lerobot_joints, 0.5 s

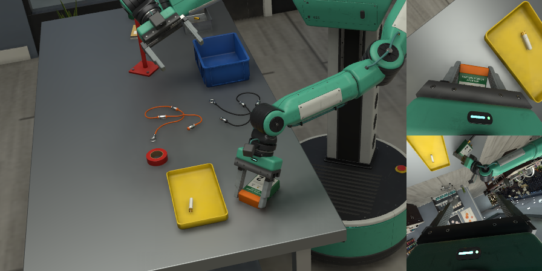R joints 61 52 -34 91 -76 68 168, 693 -284 332, 43 77 -46, -74 60 31, 110. L joints 71 -7 -67 35 -132 63 27, 843 -59 20, 44 -12 -89, -26 -97 1, 65. Torso joints 609. Camera 1951 413 1077, -72 -38 -58, -40 91 -11
{"right_j1.pos": 61.5, "right_j2.pos": 52.2, "right_j3.pos": -33.6, "right_j4.pos": 91.3, "right_j5.pos": -75.6, "right_j6.pos": 68.4, "right_j7.pos": 167.7, "right_grip.pos": 100, "left_j1.pos": 71.3, "left_j2.pos": -6.6, "left_j3.pos": -67.3, "left_j4.pos": 35.2, "left_j5.pos": -132.3, "left_j6.pos": 63.0, "left_j7.pos": 26.6, "left_grip.pos": 59, "t1.pos": 608.9}

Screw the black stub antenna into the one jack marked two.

{"right_j1.pos": 61.5, "right_j2.pos": 52.1, "right_j3.pos": -33.7, "right_j4.pos": 91.2, "right_j5.pos": -75.6, "right_j6.pos": 68.4, "right_j7.pos": 167.7, "right_grip.pos": 100, "left_j1.pos": 71.2, "left_j2.pos": -6.5, "left_j3.pos": -67.3, "left_j4.pos": 35.5, "left_j5.pos": -132.1, "left_j6.pos": 63.0, "left_j7.pos": 26.1, "left_grip.pos": 77, "t1.pos": 608.9}
